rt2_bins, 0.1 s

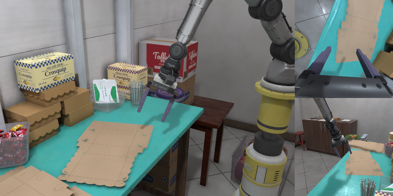R 495 -35 103, 37 -1 -93, 86 -36 35, 80. Camera 732 790 510, -24 -90 -37, -97 26 1

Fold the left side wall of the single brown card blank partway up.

0 131 128 125 127 131 128 0
